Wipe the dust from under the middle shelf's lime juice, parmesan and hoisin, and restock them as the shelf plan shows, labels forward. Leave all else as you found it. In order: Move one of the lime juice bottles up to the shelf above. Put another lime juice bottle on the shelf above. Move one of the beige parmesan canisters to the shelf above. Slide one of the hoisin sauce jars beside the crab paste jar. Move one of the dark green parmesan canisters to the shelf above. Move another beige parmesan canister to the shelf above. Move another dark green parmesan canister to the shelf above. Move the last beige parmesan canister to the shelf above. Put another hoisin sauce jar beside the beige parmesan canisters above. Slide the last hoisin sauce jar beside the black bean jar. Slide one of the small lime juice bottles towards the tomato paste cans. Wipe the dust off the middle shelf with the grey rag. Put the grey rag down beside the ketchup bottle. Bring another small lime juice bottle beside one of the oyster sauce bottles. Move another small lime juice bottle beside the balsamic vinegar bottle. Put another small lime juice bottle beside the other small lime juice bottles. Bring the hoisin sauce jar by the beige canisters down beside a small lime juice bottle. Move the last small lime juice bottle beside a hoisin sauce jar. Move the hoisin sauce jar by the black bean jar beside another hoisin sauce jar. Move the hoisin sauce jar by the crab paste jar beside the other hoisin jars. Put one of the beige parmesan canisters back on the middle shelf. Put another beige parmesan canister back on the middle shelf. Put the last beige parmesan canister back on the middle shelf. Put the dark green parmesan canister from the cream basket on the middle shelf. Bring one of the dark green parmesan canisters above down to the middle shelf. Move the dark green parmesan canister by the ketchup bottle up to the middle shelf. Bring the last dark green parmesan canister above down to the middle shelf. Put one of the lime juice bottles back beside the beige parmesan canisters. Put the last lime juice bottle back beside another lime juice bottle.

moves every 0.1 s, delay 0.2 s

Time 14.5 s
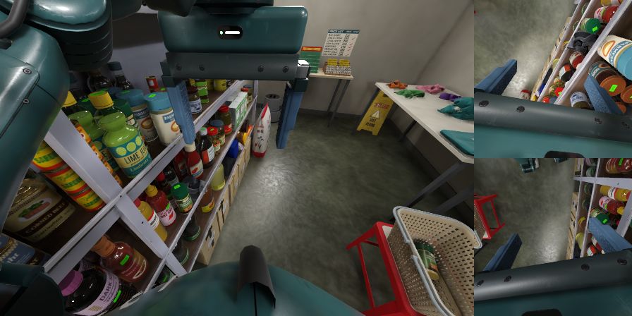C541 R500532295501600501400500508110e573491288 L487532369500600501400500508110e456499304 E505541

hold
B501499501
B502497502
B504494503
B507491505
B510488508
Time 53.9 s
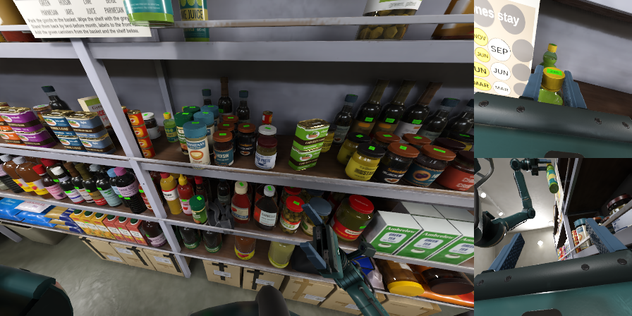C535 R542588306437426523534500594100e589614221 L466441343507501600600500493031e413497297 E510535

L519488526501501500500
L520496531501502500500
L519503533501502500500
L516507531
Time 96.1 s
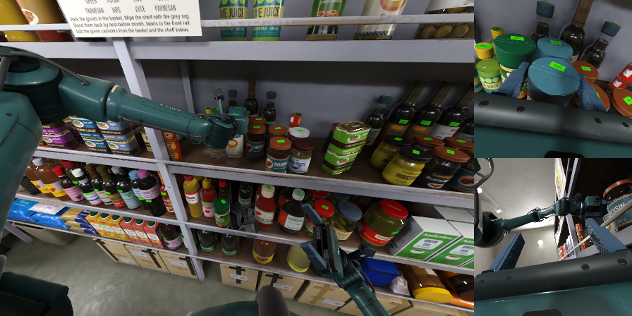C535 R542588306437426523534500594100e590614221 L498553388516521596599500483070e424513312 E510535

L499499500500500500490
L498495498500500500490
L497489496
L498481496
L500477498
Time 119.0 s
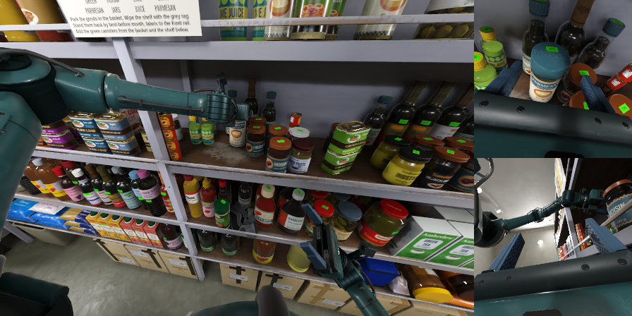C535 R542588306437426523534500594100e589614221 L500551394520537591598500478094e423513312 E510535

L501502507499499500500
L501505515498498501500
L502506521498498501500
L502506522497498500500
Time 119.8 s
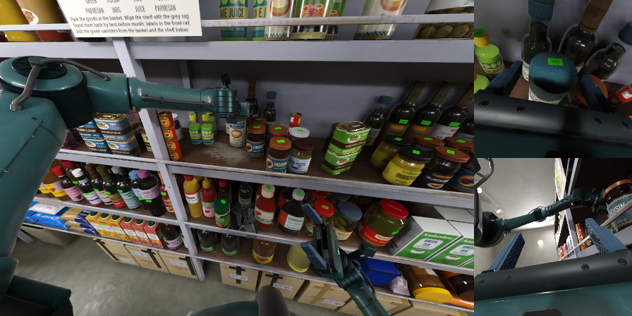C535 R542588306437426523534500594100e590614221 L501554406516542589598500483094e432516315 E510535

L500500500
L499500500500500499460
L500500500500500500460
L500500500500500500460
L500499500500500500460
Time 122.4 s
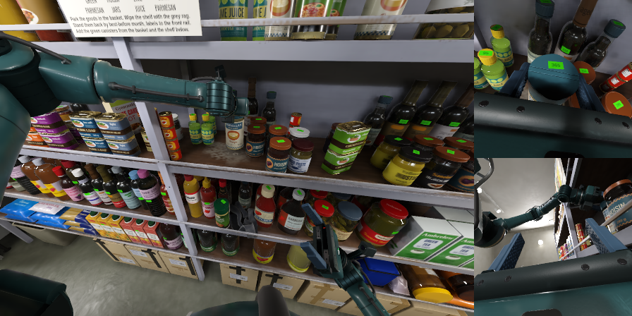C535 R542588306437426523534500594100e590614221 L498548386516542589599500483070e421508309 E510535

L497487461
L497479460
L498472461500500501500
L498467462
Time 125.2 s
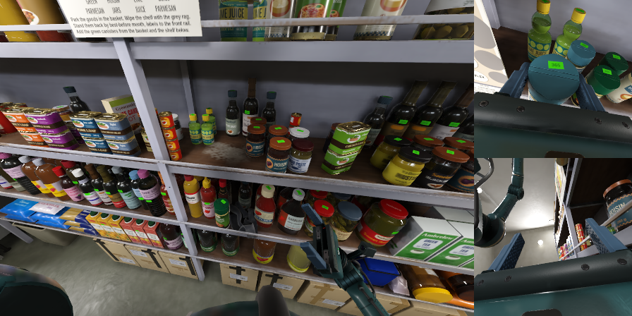C535 R542588306437426523534500594100e589614221 L502452351511542590599500488070e442477284 E510535

L502512525e504507511
L501514526e501508513
L499515530500501499500e500510514
L498512530500502499500e501510513
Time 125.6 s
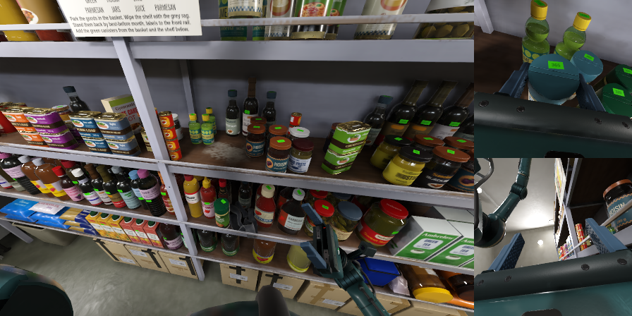C535 R542588306437426523534500594100e590614221 L504457365511542590599501488070e445480289 E510535

L497507526500503500500e503509511
L497504520e504507508
L497503516500502500500
L498504510
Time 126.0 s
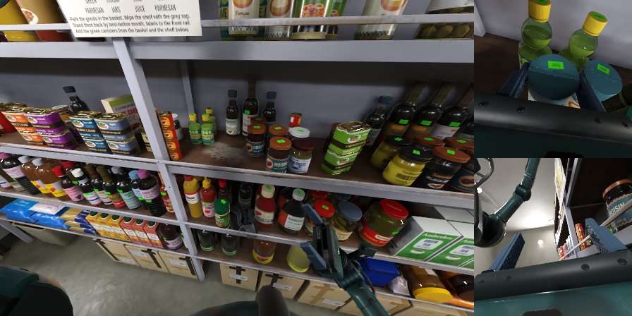C535 R542588306437426523534500594100e590614221 L503462377514542590599500485070e446484294 E510535

L499506503
L500504500
L500502499500500500518
hold
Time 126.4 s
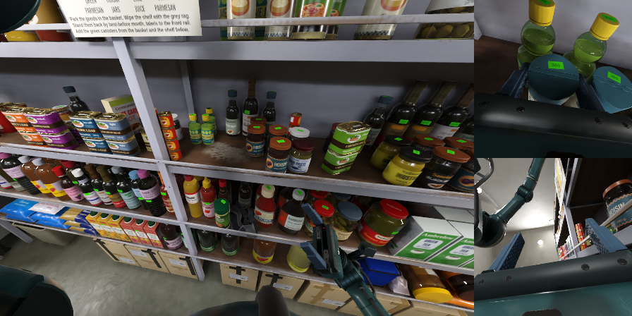C535 R542588306437426523534500594100e590614221 L502465381515542589599500483070e445485295 E510535

hold
hold
hold
hold
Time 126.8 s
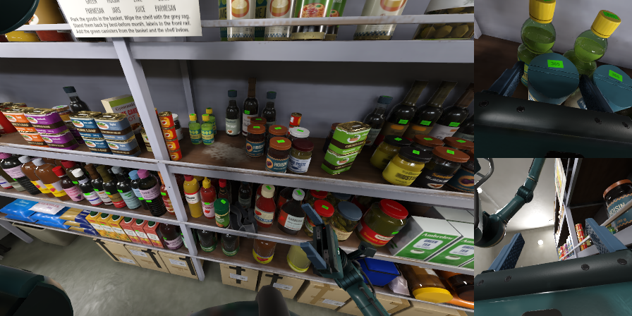C535 R542588306437426523534500594100e589614221 L502465381515542589599500483088e445485296 E510535

L499502493500498500500
L498505486500495500500
L497506481500494500500
L497507478499493500500
L499509474499493500500
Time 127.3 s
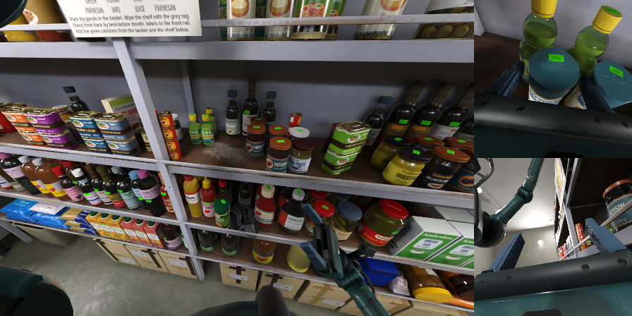C535 R542588306437426523534500594100e589614221 L502467376510542590599500489088e442484294 E510535

L501511469499495501500e490492488
L500514466499497501500e486492487
L499516464499499500500
L499519462499502500500
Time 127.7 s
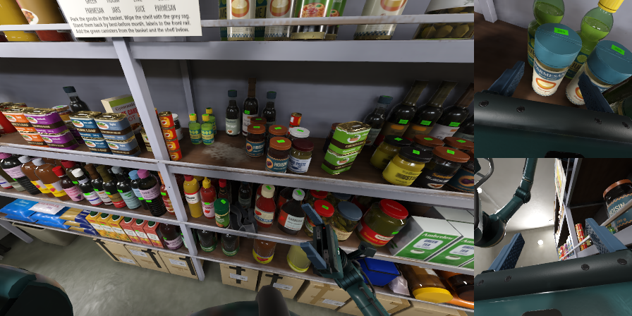C535 R542588306437426523534500594100e589614221 L502471365503543590600500496088e437481289 E510535

L499522462499504500500
L499525465500506500500
L499527470500508500500e475504496
L499528479500508500500e478506498
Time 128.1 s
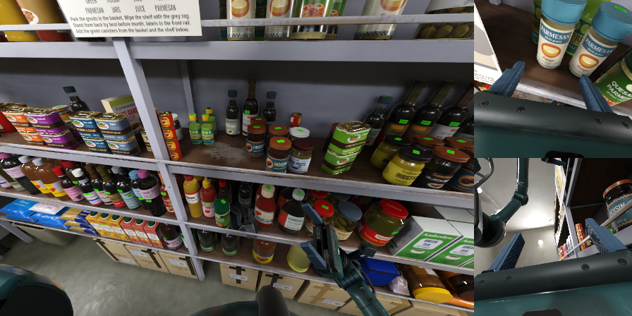C535 R542588306437426523534500594100e590614221 L502479348507542590600500492088e427481287 E510535

L500527487500507500500
L502528493500507500500
L503529498500508500500
L503533505501509500500
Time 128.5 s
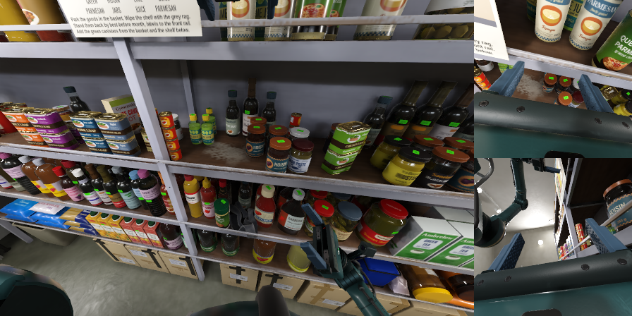C535 R542588306437426523534500594100e590614221 L501492339517541589598500481088e418485287 E510535

L504537510501509499500
L506541516501511499500e486521514
L507543520501512500500
L508543523501512500500
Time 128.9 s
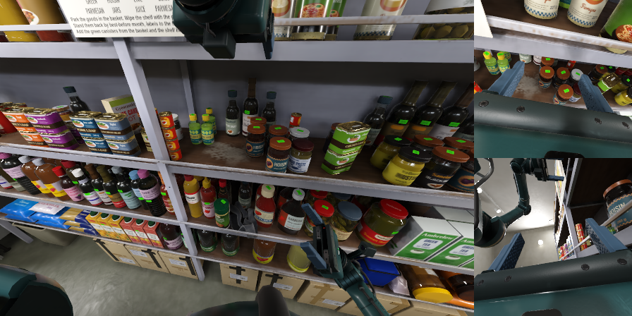C535 R542588306437426523534500594100e590614221 L503507342530540587595500468088e412493293 E510535

L508543525501511499500
L509542526501511499500
L509540527501512499500
L508537528501512499500
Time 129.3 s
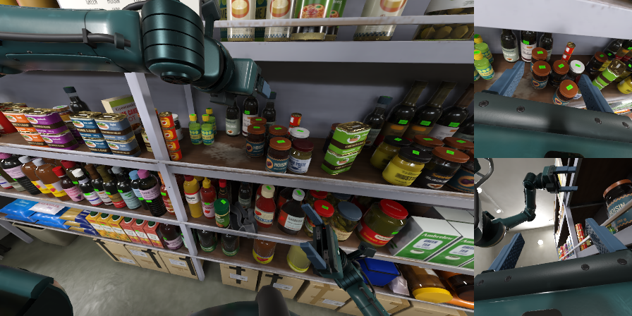C535 R542588306437426523534500594100e589614221 L507527353545538581587500451088e408506301 E510535

L508535528500511500500
L508532529499510500500e504516509
L509529529499510500500
L508523525500509501500
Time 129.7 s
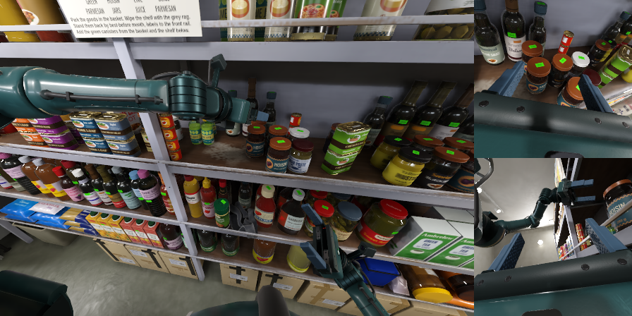C535 R542588306437426523534500594100e590614221 L511543365558538572578500437088e407517306 E510535

L506516520500506501500
L503508511499503500500
L501502503
hold
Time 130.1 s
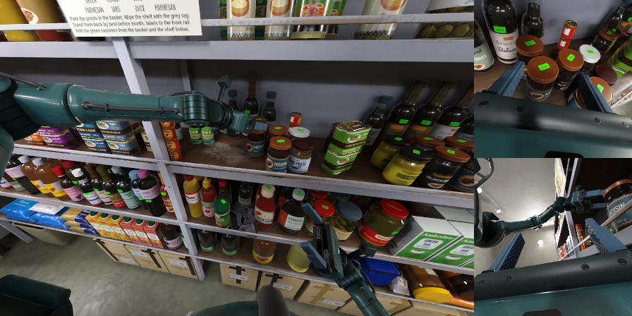C535 R542588306437426523534500594100e590614221 L514553375566539564570500428088e411519309 E510535

hold
L502504506500501501500
L505509512500503501500
L508514515499505501500
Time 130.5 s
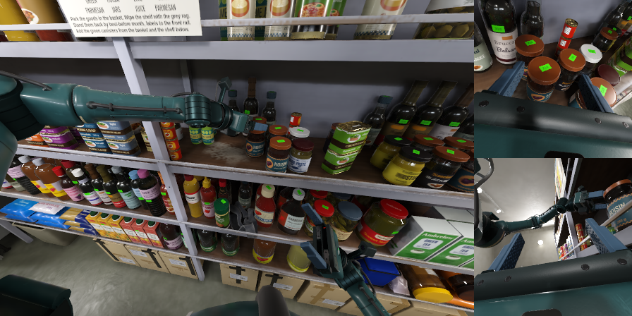C535 R542588306437426523534500594100e590614221 L514553376566540564569500428088e411519309 E510535

L509516516499505501500
L508513514499504501500
L507510510499504501500
L504504505
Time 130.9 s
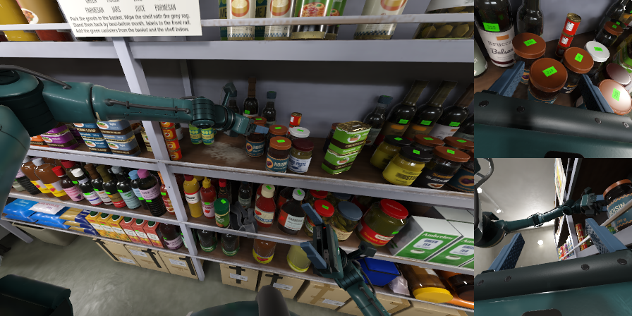C535 R542588306437426523534500594100e590614221 L517559382570542558564500423088e419516312 E510535

hold
hold
L500500500500500500460
L500500500500500500460
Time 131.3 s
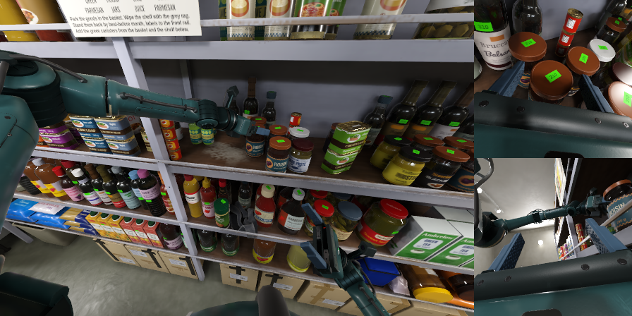C535 R542588306437426523534500594100e590614221 L519561384571542556562500421088e422514312 E510535

L500500500500500500460
L500500500500500500460
L500500500500500500460
L500500500500500500490
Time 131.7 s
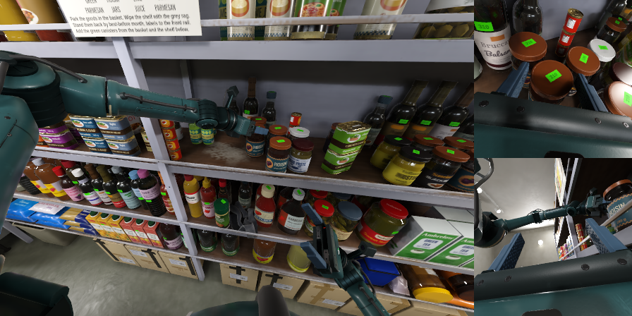C535 R542588306437426523534500594100e590614221 L519561384571542556562500421066e422514312 E510535

L500500500500500500490
L500500500500500500490
L499498499
L498492497
L498485497
L500478497
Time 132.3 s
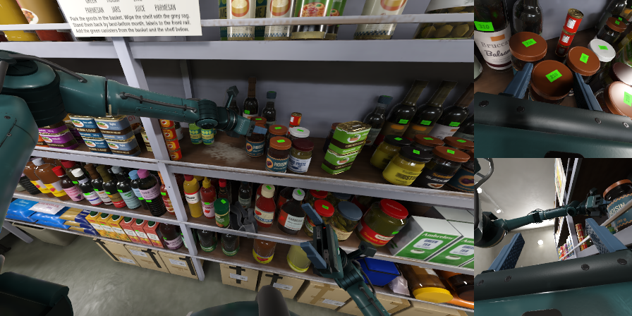C535 R542588306437426523534500594100e589614221 L518561384571543556562500421063e422512311 E510535

L500477498
L500478500e526461482
L499484501e519475487
L499493501e508490494
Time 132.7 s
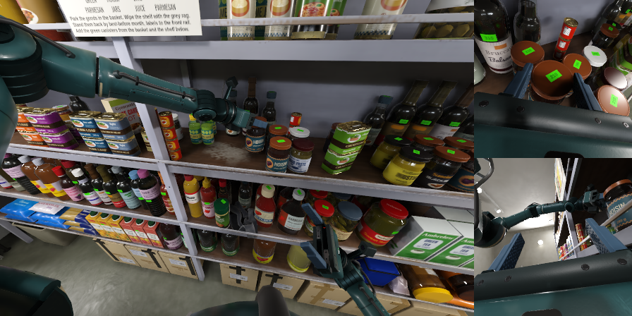C535 R542588306437426523534500594100e589614221 L518552383571542556562500421063e430497304 E510535

Le501499499
Le499501500
hold
L500498499501500500500
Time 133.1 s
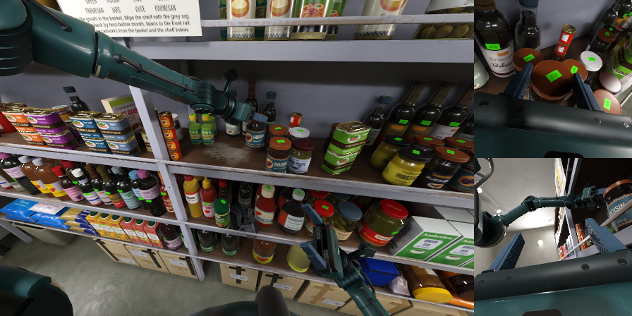C535 R542588306437426523534500594100e590614221 L518550383571543556562500421063e433495303 E510535

hold
hold
hold
hold
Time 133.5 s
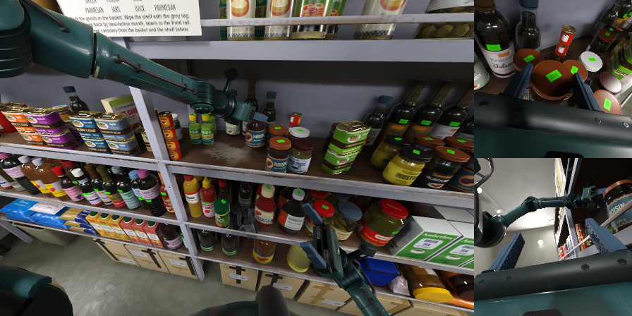C535 R542588306437426523534500594100e590614221 L518550383571542556562501421063e432495303 E510535

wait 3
L498498491500501500500
L495497482500502500500
L491496473500503499500
L489495465500504499500
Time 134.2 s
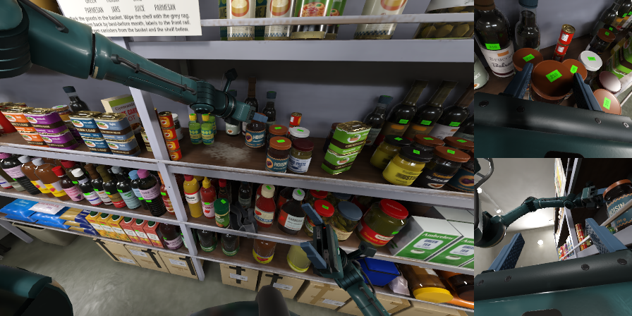C535 R542588306437426523534500594100e589614221 L517550380572543555561501421063e427495302 E510535

L487495458500506500500
L486495452501507500500e464502481
L485495450500507500500e464503479
L485495451500507500500e471497475
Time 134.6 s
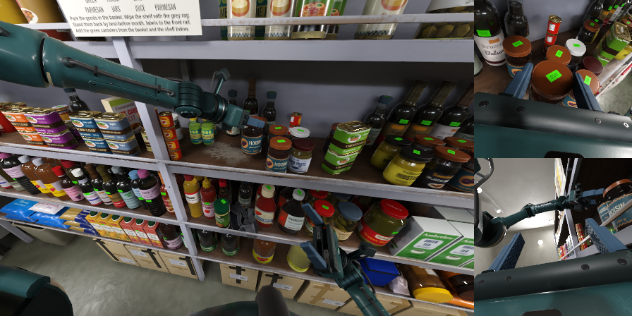C535 R542588306437426523534500594100e590614221 L512548365575542550555501417063e410498297 E510535

L487495454500506499500e479490472
L490497459499505500500e483492475
L494502471499500500500e477519495
L496506484500492500500e476539511
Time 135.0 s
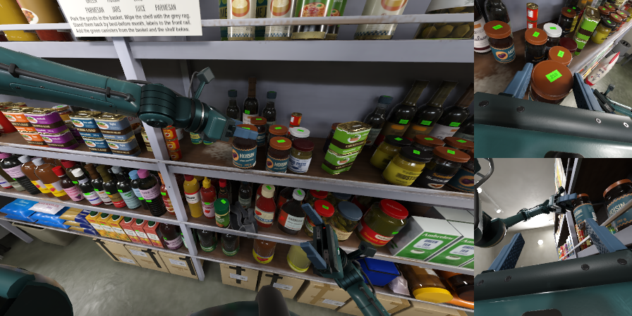C535 R542588306437426523534500594100e590614221 L506546344580542543548500412063e399497286 E510535

L494504489500490499500e483533509
L494502482500493499500e489518500
L493498477500501500500e487510491
L491493476500510500500e483506481
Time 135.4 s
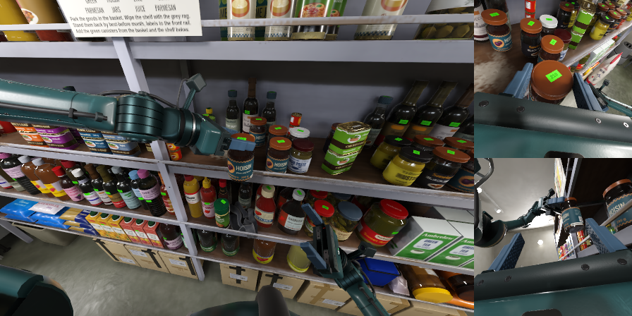C535 R542588306437426523534500594100e590614221 L504548336575542551556500417063e391510288 E510535

L491490478500514500500e483504479
L492490480500514499500e485509483
L494491483501511499500e486515489
L494493486501508499500
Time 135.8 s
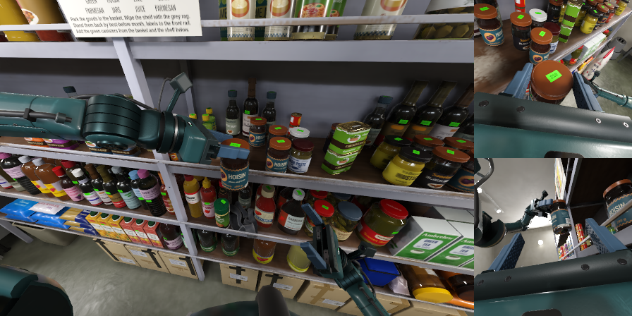C535 R542588306437426523534500594100e590614221 L500546326581543540544500410063e384513280 E510535

L496497491500505499500
L499498496
hold
hold
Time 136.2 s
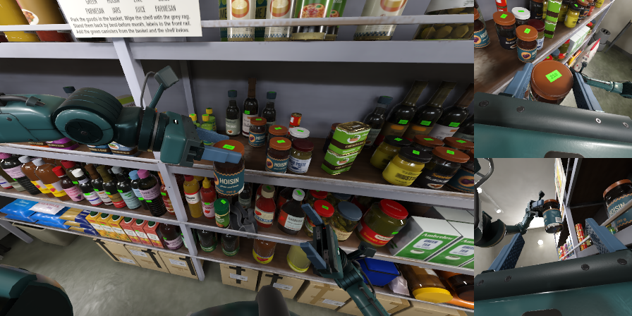C535 R542588306437426523534500594100e590614221 L498544320585542531535500406063e380518278 E510535

hold
L500491501500499500500
L501481501500497500500e502498501
L502469501500496500500e504493500
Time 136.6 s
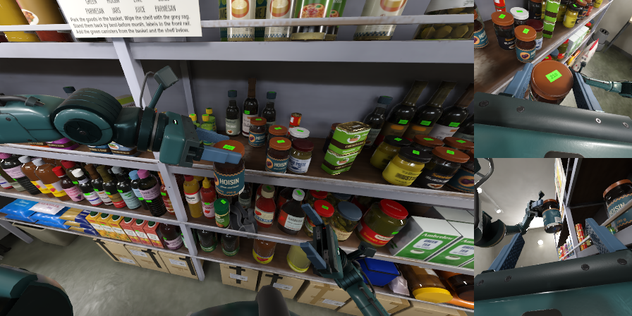C535 R542588306437426523534500594100e589614221 L498543320585542531535500406063e381517278 E510535

L503461502500495500500
L504453503501494499500e509483501
L505448504501493499500
L505446504500493500500
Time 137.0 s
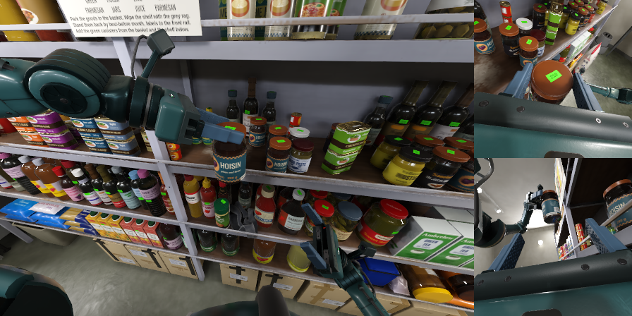C535 R542588306437426523534500594100e590614221 L499529321582543537541500409063e383512279 E510535

L505446504500493500500e516480504
L505446505501493499500e517482507
L505447506501493499500e519481507
L506447507501493499500
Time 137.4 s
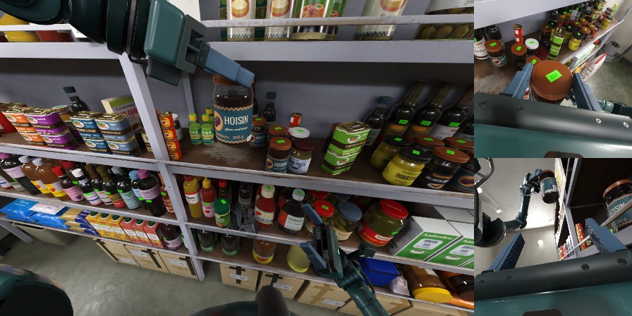C535 R542588306437426523534500594100e589614221 L501505323578543546551500414063e390502281 E510535

L506447508500493499500e525478506
L507447510500493500500
L507450513501493500500
L508455516501493499500
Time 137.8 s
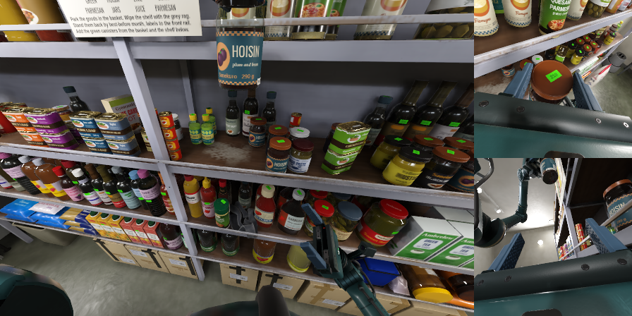C535 R542588306437426523534500594100e589614221 L503482327573543554560499420063e401493283 E510535

L507462518501493499500e528481498
L506471520501494499500e525485498
L506479522501494499500e523489501
L508485529501494499500e525491505
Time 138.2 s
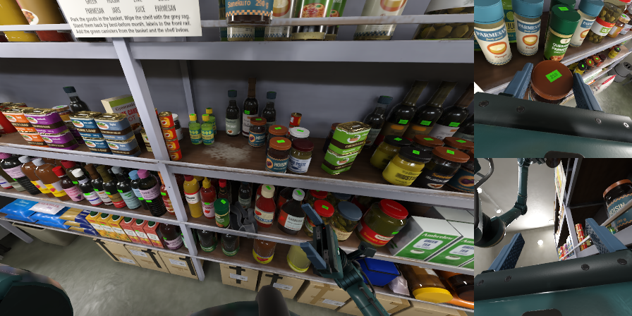C535 R542588306437426523534500594100e589614221 L507464334566543561568500426063e414484283 E510535

L510490536501493500500e528493508
L511497539500492500500e528496510
L510505538500492499500e523500510
L507511530501494499500e513502508
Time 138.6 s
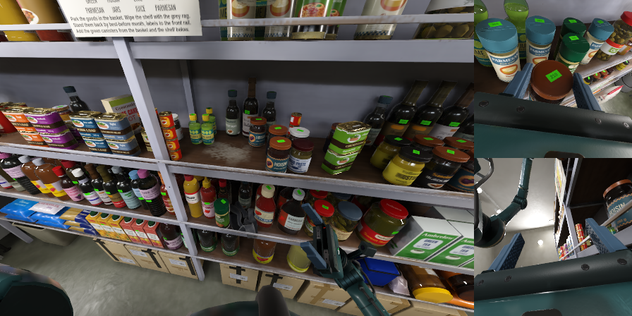C535 R542588306437426523534500594100e589614221 L511458348560543568575500433063e426481286 E510535

L503514520501495500500
L500519511500496500500
L499523506500497500500
L498519502500498499500
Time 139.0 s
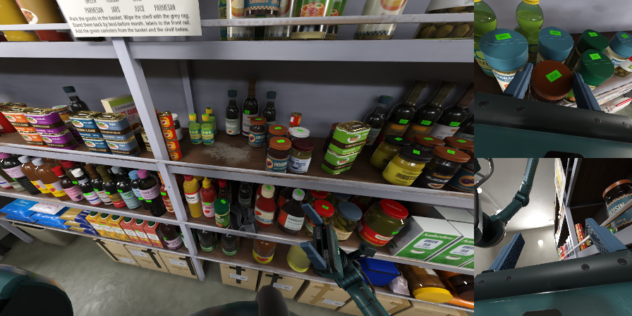C535 R542588306437426523534500594100e589614221 L513464360554542573581500441063e429483289 E510535

L499513500500499500500
L500505499
L501503499500500501513
hold
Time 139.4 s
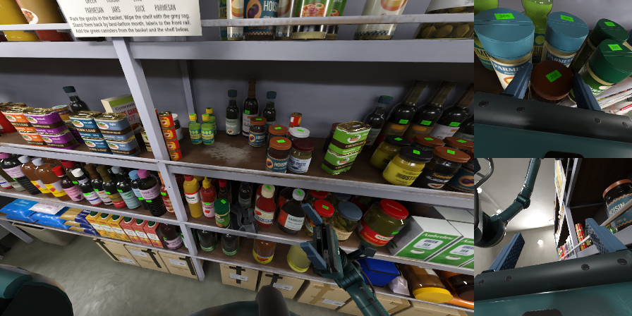C535 R542588306437426523534500594100e590614221 L513471361552542575582500443063e426484290 E510535

hold
hold
hold
hold
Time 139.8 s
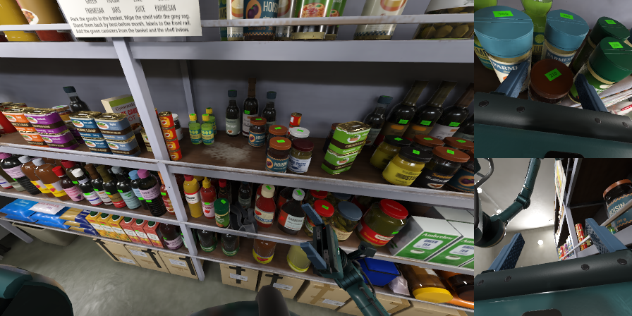C535 R542588306437426523534500594100e590614221 L513472361552542574582500443076e426484290 E510535

hold
hold
L499500501
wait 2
L500500500
hold
L499500499
L496502493500499500500
L492503486500498500500e489496490
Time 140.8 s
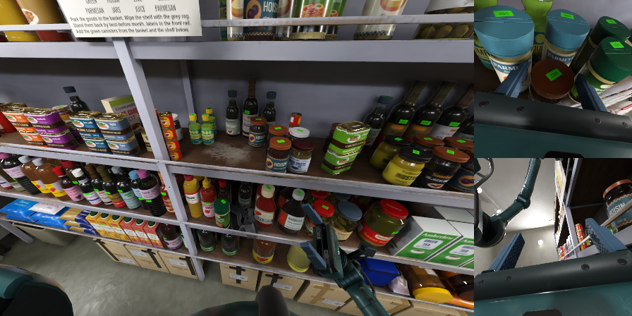C535 R542588306437426523534500594100e589614221 L513472361552542574582500443076e426484290 E510535

L489504481500497500500e485496486
L487507476499497500500e482497485
L484514469499495500500e477499484
L483521464500493500500e475503488
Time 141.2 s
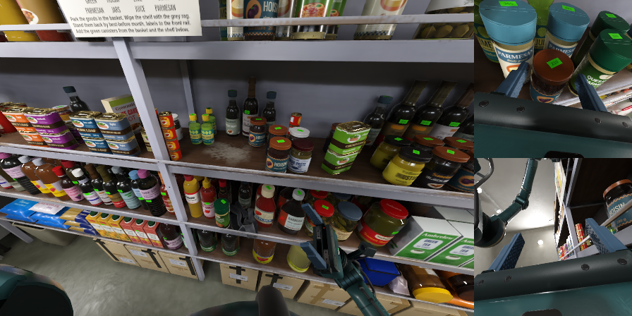C535 R542588306437426523534500594100e590614221 L509473355549542576584500446076e419483285 E510535

L486528467500493500500e480508496
L491532475500493500503e486509501
L496533485500494500500
L499531492500495500500
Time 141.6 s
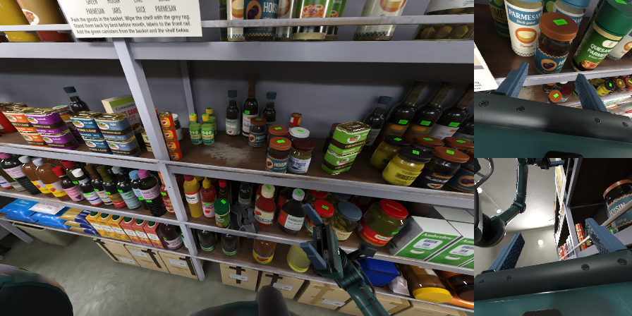C535 R542588306437426523534500594100e590614222 L503483340542542581589500454077e410485282 E510535

L500531498500496500500
L501532504500496500500
L504538512500496500500e507502508
L506544517500495500503
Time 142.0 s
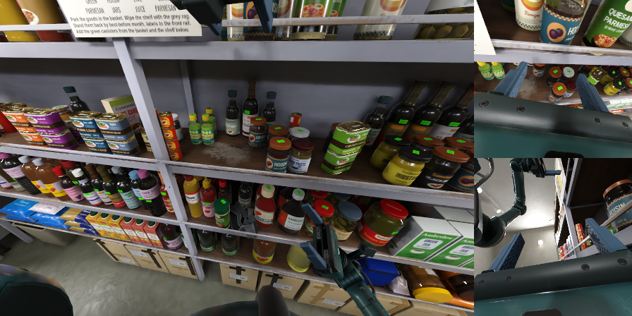C535 R542588306437426523534500594100e590614222 L502499338535540584592500462079e409487284 E510535

L507545522501496500500
L507545526501496500503
L507545528500496500500
L508543529500496500500e520511523
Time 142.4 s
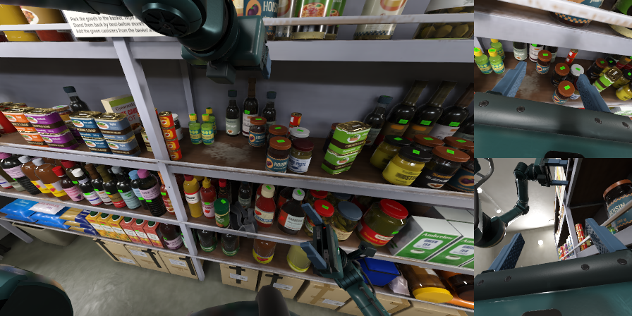C535 R542588306437426523534500594100e589614221 L505516346530540587594500467084e415490291 E510535

L509541532500496500500e521513523
L509539533500496500500e521516523
L509535534499497500500e521517521
L510530535498497500504
